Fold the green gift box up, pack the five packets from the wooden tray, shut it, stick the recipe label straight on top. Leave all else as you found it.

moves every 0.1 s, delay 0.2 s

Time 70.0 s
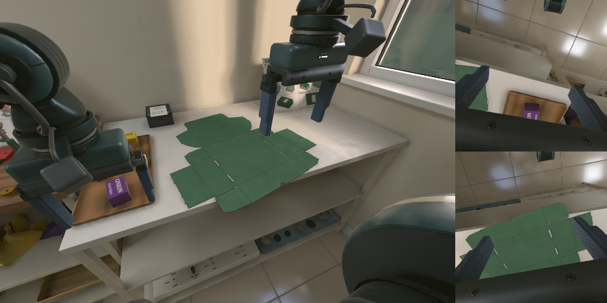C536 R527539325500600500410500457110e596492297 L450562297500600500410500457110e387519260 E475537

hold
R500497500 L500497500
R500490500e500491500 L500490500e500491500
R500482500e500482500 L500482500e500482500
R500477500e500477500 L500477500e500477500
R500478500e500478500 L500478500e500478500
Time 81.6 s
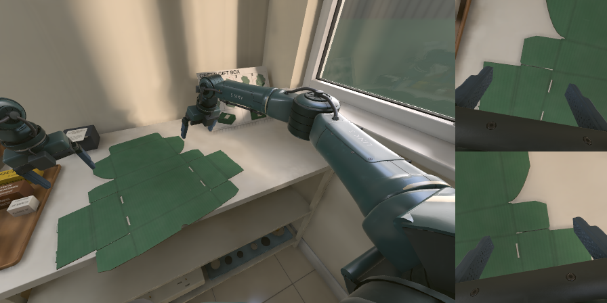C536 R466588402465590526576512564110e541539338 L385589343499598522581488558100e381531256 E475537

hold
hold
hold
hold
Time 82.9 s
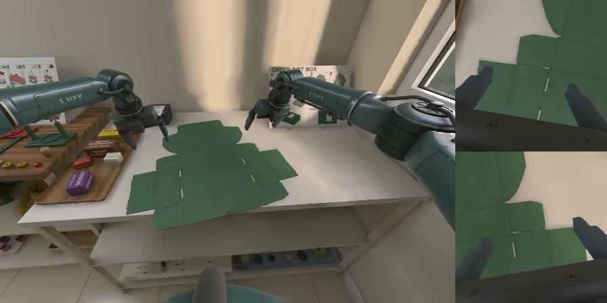C538 R532588402477590537595511531110e578539315 L435588377507598520596488523100e399530299 E497539

hold
hold
hold
R499523504502500500490 L499524505
R498545508503500500500 L497548509
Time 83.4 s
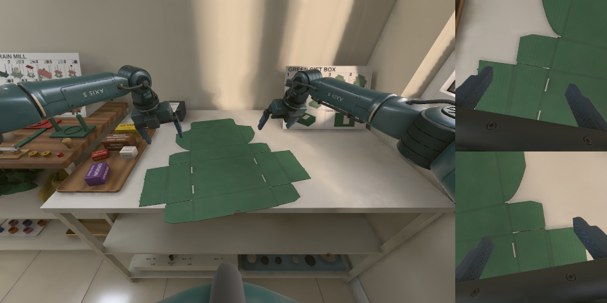C538 R540588401479590538596511526110e582539311 L442588380508598520597488519100e402530303 E500539

R497557509503500500500 L496561511
R497551508503500500500 L497555510
R499540503 L498543505500500500500
R500528500501500500500 L500530501
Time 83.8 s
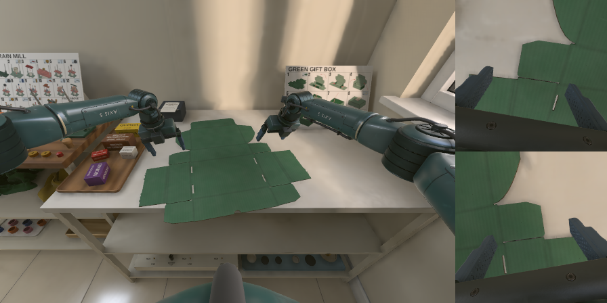C538 R539605403479588541596511526100e579546311 L441607383508598519597488519100e405538305 E500539

R501515499 L500516499
hold
hold
hold
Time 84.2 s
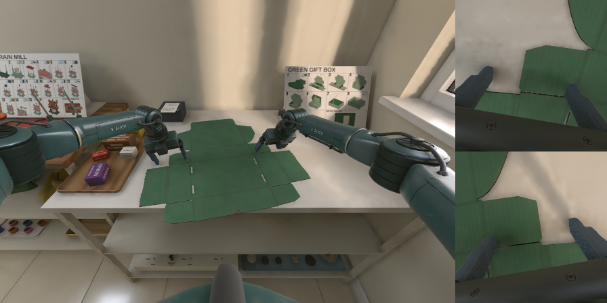C538 R539616404478588543596511526100e576553312 L440617385507598520598489519100e407545307 E500539

R500501501 L501505499
R500502501 L501504499
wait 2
R502502489499501500500 L502503493
R505503476497502500500 L503503486499501498500
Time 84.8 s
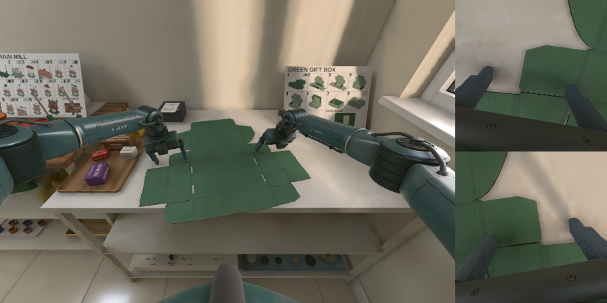C538 R539616404479588543596510526100e577553312 L440617385507598520598489519100e408545307 E500539

R508503465494505500500 L505503479499504498500
R509503460490507499500 L507502477499507499500
R509503458488509499500 L508503477499509499500
R509503457488509500500 L508502479499509499500
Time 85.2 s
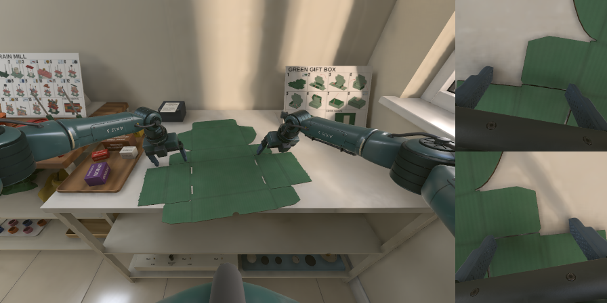C538 R541616396481589541597510523100e586551309 L441617380508598520598489515100e404544305 E500539

R509503457488509500500 L508502480498508499500
R508503458489508500500 L507502481498506498500
R506503466489506500500 L506502484499504498500
R505503475490503500500 L504502486499501499500
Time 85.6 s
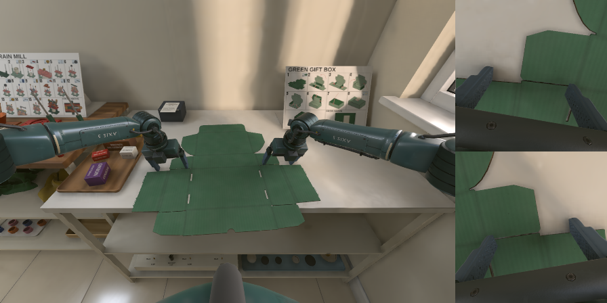C538 R545616379486595529599511510100e596548304 L445617372510598519599489502100e399543302 E500539

R503503486 L503503490
R502503494497501501500
L501502497
hold
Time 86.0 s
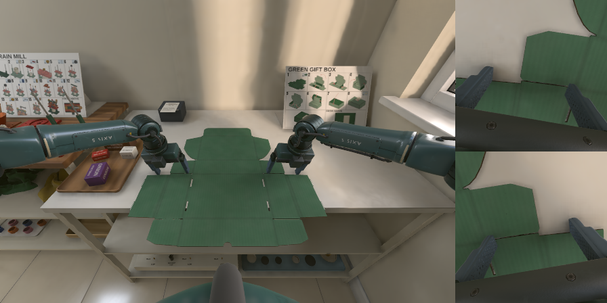C538 R547616368488598518599511504100e600547301 L446617368511598519599489498100e396542301 E500539

R501500499499501500510 L502500496
R502487502499501501500 L511488490498499500500e501491502
R503473508501500504500 L522477482497499500500e503484502
R502468514503499512500 L532481471496499501500
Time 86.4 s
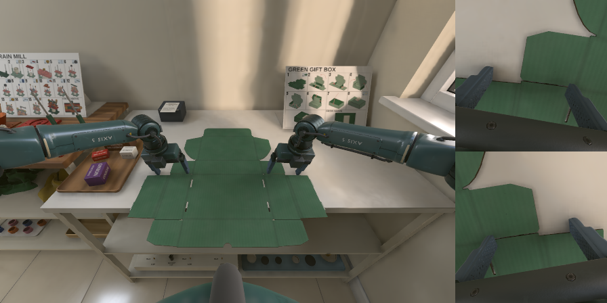C538 R547616368488598517599511503104e600547301 L446617367511598518599489498100e396542300 E500539

R499473517504498519500 L538495461495499503500
R497480518505498523500 L541503456495500504500
R496484517506498524500 L541503456496500503500
R496486516507498524500 L540503455496500503500e521494511
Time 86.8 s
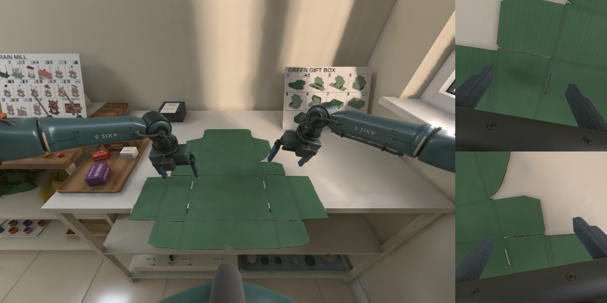C538 R548605373473594520596527505110e603546299 L459611356509599513600491500100e399538302 E500539

R496487516507498524500e504515495 L540503455495500503500
R497487515506498524500e500517497 L541503455495500503500
R497485515506498524500 L541503457495499503500
R497487514506497524500 L536508461495499502500
